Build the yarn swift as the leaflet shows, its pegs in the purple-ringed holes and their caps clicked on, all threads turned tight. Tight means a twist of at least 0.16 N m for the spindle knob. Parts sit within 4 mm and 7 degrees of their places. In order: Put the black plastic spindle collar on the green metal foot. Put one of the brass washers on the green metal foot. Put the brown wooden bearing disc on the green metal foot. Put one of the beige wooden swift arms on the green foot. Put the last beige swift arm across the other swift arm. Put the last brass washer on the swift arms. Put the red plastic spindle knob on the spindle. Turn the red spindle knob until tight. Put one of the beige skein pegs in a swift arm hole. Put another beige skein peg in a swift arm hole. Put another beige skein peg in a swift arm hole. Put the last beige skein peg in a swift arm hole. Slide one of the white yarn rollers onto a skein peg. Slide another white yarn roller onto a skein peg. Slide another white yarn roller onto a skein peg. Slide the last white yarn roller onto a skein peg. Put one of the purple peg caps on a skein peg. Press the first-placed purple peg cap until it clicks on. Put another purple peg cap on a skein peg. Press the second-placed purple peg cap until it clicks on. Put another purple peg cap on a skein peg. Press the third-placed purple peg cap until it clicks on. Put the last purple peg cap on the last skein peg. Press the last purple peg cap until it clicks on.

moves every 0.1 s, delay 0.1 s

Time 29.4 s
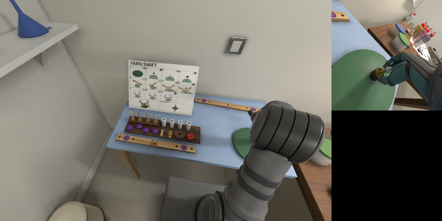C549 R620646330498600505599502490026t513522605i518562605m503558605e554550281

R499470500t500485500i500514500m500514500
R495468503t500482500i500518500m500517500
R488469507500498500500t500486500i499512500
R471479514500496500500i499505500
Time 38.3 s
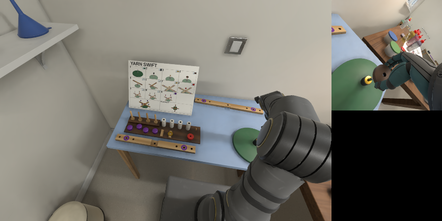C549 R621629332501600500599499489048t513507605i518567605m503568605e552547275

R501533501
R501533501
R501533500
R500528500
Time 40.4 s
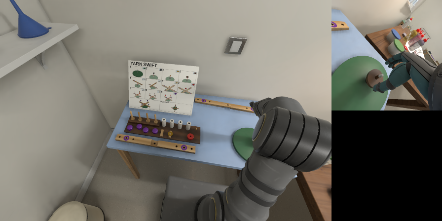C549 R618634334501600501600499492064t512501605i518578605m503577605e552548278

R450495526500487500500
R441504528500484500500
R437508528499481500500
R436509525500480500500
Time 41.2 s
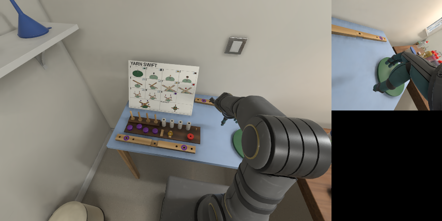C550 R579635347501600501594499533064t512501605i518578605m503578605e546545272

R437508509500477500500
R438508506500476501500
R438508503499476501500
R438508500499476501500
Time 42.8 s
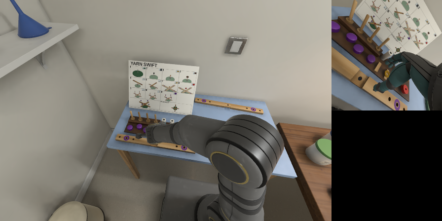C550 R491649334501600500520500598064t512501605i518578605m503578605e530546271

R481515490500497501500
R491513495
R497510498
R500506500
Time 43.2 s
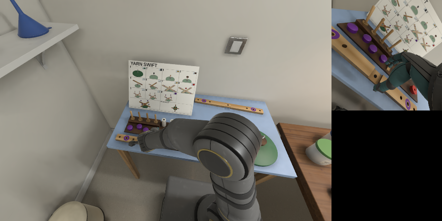C550 R486653331500600500517500599064t512501605i518578605m503578605e527548273

hold
hold
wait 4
R501503500t500505500i500495500m500494500
R501506499t500511500i500489500m500489500
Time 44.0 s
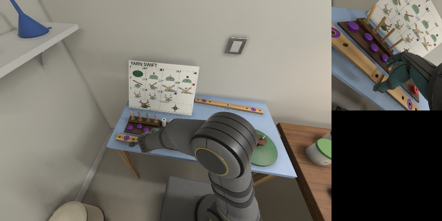C550 R486655331500600500517500599063t512502605i518577605m503577605e526549274

R501509499t500503500i499498500m500499500
R501510499t500508500i499496500m500498500
R501511499t500502500i500497500m500496500
R501510500t500503500m500495500
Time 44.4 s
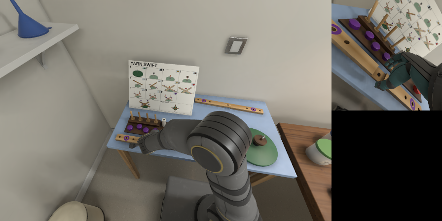C550 R486658331500600500517500599050t513509605i517571605m503572605e525550275

R501510500t500501500i500499500m500499500
R501510500t500508499i500496499m500499499
R501510500t500500499i500499500m500499500
R501510500t500505500i500496500m500497500
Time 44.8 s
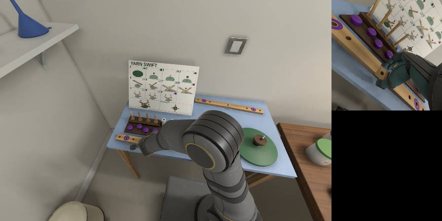C550 R486662331500600500517500599040t513514604i518566605m503568605e522552278

Rt500498500i500501500m500499500
R501503500
Rt500497500
hold
Rm500500501
Rt500501501i500498501m500498501
Rt500504500i500496500m500496500
Ri500495500m500495500
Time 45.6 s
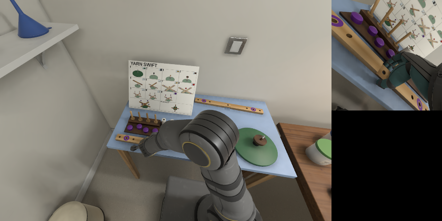C550 R486663331500600500517500599040t513513604i518566605m503566605e522552278

Rt500505500i500499500m500495500
Rm500501500
Rt500505500
Rt500505500
Rt500505500
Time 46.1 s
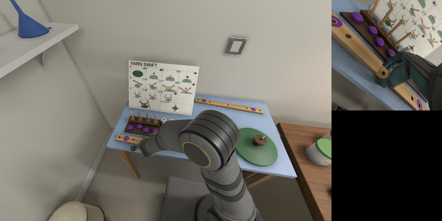C550 R486663331500600500517500599036t512517605i518565605m503565605e522552278

Rt500506500
hold
Rt500507500
Rt500507499
Rt500508499
Rt500508499
Rt501508498i500496499m500498499
Rt501514496i500491498m500496499
R502500501t502519495i500488498m500494499
R502490502
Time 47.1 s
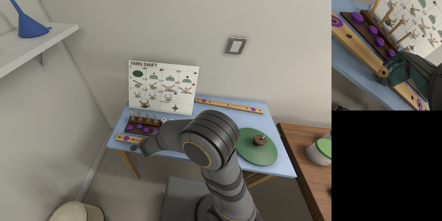C550 R486663331500600500517500599032t512520605i518564605m503565605e522552278

R504476503
R511459506t501517496
R520449510
R533450517
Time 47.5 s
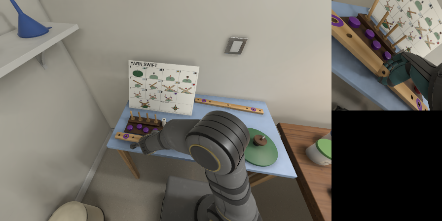C550 R488655332500600500517500599031t513521605i518564605m503565605e529547272

R543456522
R553465524
R558473525
R562480523
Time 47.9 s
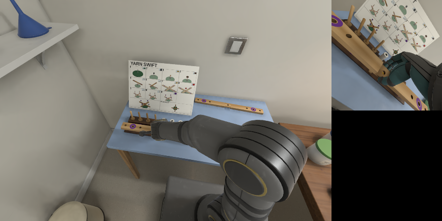C550 R500641338500600500517500599031t512521605i518564605m503565605e537544265

R564485522
R566488519
R567491516
R568492513
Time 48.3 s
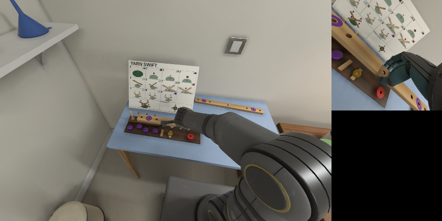C550 R522635346500600500517500599031t512521605i518564605m503565605e542542260

R568491510
R569491506
R569491503
R569491499
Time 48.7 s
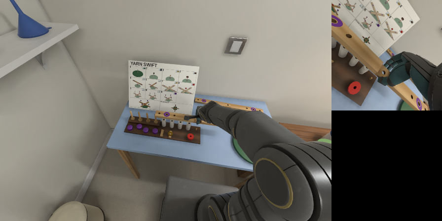C550 R545633349500600500517500598031t512521605i518564605m503565605e546542258

R569491496
R568491493
R567491490
R567491486
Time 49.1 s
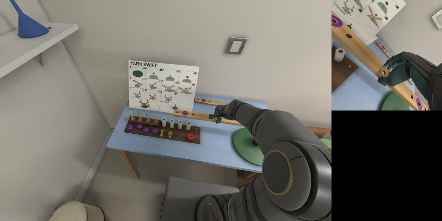C550 R568630348500600500518500598031t512521605i518564605m503565605e548542258

R566492483
R565492479
R564492477
R561492475500499500500
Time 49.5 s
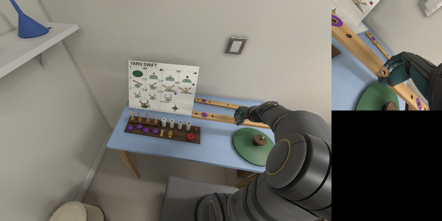C549 R591629345500600500519500598031t512521605i518564605m503565605e550544263

R557493474
R548494476
R539495480
R529496485t503516495i499488498m501494498
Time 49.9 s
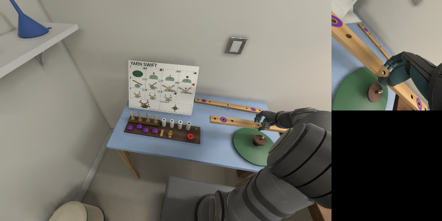C549 R613626335500600500518500598031t512521605i518564605m503565605e554545268

R521497489
R513498492
R508499495
R504499498
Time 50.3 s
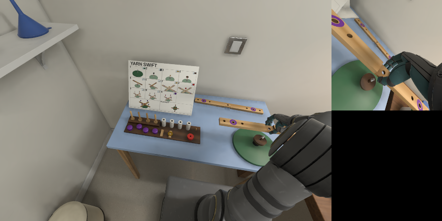C549 R620625331500600500518500598031t514520605i518564605m504564605e556546270

hold
hold
hold
Rt500517496m500495499
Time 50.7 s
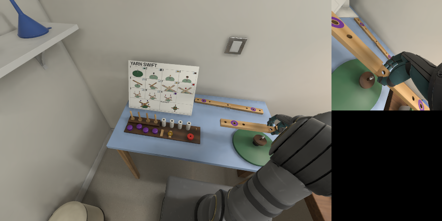C549 R620625331500600500518500598031t514520605i518564605m504564605e556546270

hold
hold
R500509499501498501500
R501520498502497503500
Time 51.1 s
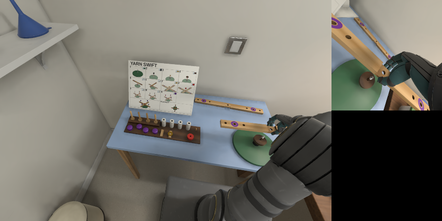C549 R620625331500600500518500598031t512520605i518564605m504564605e556546270

R501530498
R501533498
R501534499
R500533499
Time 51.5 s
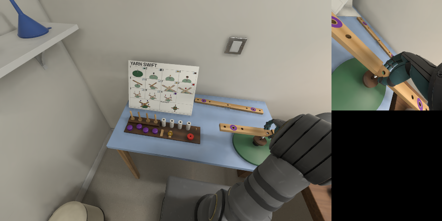C549 R620635330497600502515499599031t512520605i518564605m504564605e561549276

R500529500
R500522500
R500513500
hold
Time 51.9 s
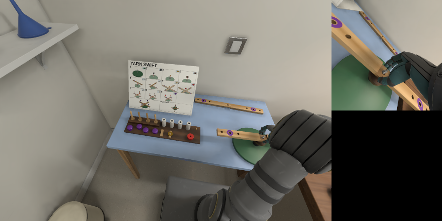C549 R620645330497600502515499599031t512520605i518564605m504564605e564551279

hold
hold
Rt501513497i500492499m500496499
Rt500504499i500497500m500499500
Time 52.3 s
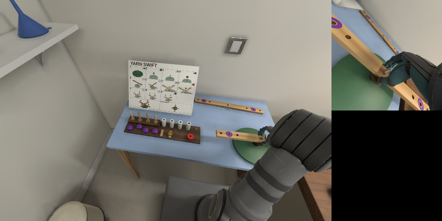C549 R620646330497600502515499599031t512520605i518564605m504564605e564551279

Rt500499500i500501500m500501500
Rt500499500i500501500m500501500
Rt500498500i500502500m500502500
R500500500t500498500i500502500m500502500
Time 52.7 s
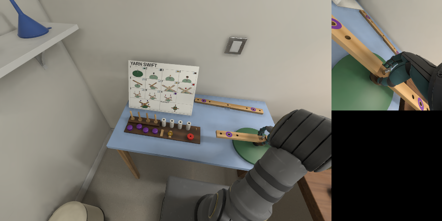C549 R620646330497600502515499599035t512518605i518566606m504566605e564551279

Rt500494500i500504500m500504500
Rt500494500i500503500m500503500
Ri500500499m500501500
Ri500498500m500498500
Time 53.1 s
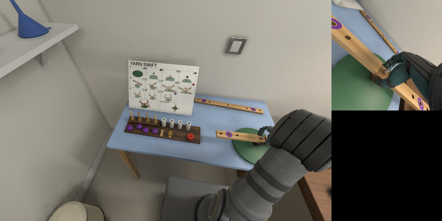C549 R620646330497600502515499599043t512513605i518569606m504569605e564551279

hold
R501498501
R501496501
R500488501
R500479500
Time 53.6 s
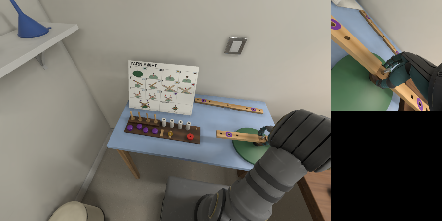C549 R621644330497600502515499599043t512512605i518567606m504567605e563551279

R500471502
R499470506
R495478523
R492489542499501500500
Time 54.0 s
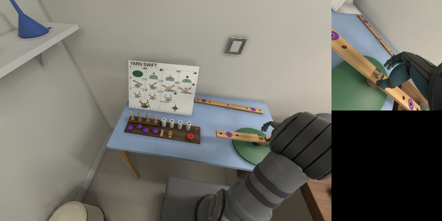C549 R620635332497600502515499599043t512512605i518567606m504567605e560549276

R489502557499502499500
R487510564
R486514565500503499500e498520537
R486515566500503499500e497523539
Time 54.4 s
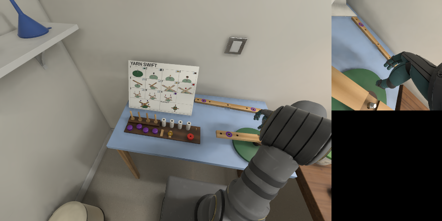C549 R617636350498600501517500599043t512512605i518567606m504567605e560551282

R487515566500504499500e495527540
R487516566500503499500
R487516566500503499500
R487517566500503499500
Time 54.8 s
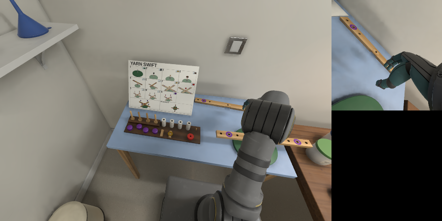C549 R612641372499600500521501598043t512512605i518567606m504567605e559560296

R488518563501503499500
R488520559501503499500
R490521550
R492522540501502499500
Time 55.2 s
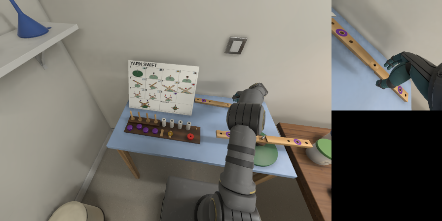C549 R608647394499600499524501597043t512512605i518567606m504567605e558575308

R495520526
R497518516
R499513508
R500509503500500500500
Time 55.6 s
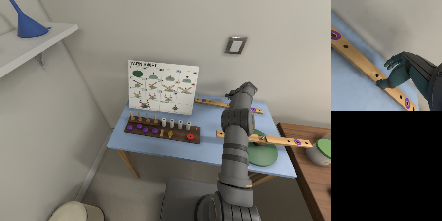C549 R606655403500600500526500597043t512512605i518567606m504567605e560588314

hold
R501502500
hold
hold
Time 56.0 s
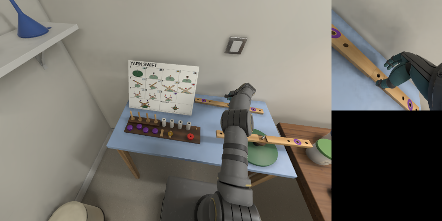C549 R606656403500600500526500597043t512512605i518567606m504567605e560589315

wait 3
R500508499
R501516499
R501520498
R502517499
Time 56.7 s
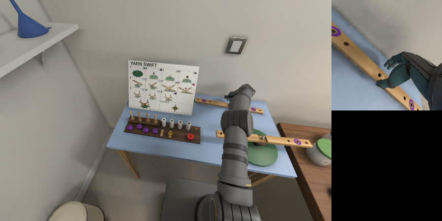C549 R606658403500600500526500597043t512512605i518567606m504567605e561590315

R501511499
hold
hold
hold
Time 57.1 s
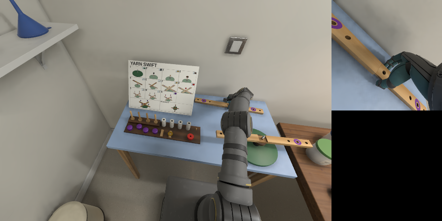C549 R607663403500600500526500597043t512512605i518567606m504567605e561592315

Rt501503500i500497500m500497500
Rt501505500i500495500m500495500
Ri500495500m500495500
Rt500505500m500495500
Rt500505500i500500499m500495500
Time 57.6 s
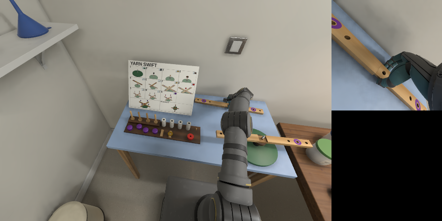C549 R607663403500600500526500597034t513516605i518563606m504563605e561592315

Rt500504499i500496499m500499500
Rt501509498i500492499m500498499
Rt501515496i499488498m500496498
R500497500t501517496m500495498
R500487499t501517496i499488498m500494499
R501474497500501500500
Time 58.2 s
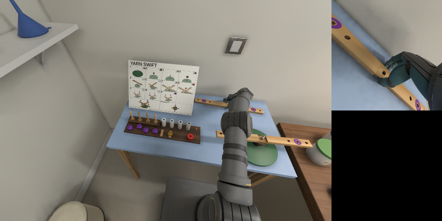C549 R607663403500600500526500597031t513518604i517561605m504562605e561592315

R502460489500507500500i500488497e484472494
R504452481500514500500m500494498
R505453472500520500500
R506459467500523500500
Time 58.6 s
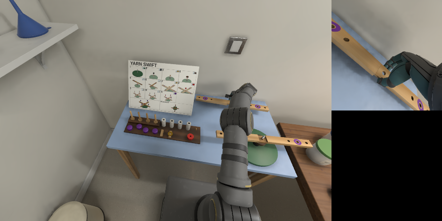C549 R607652400500600500532500595031t513517605i518561605m504561605e557584313

R507468464500524500500
R507475464500524500500
R508480464500524500500
R508483464499524500500
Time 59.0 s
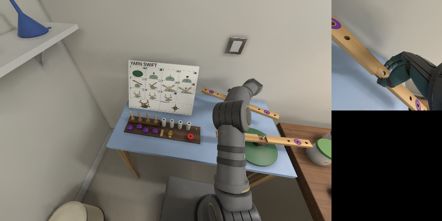C550 R609639387500600500556500583031t513517605i518561605m503561605e547571306

R508485465499524500500
R507486465499524500500
R507487465500523500500e473500496
R507487466500523500500e474503497
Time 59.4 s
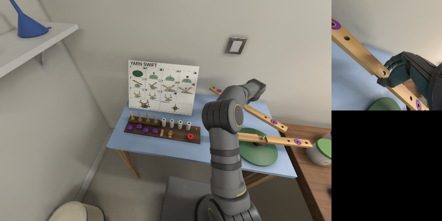C550 R611634374500600500577500564031t513517605i518561605m503561605e538567303

R507488466500523499500e476505499
R507488466499524500500
R507487465499524500500
R508487464499524500500
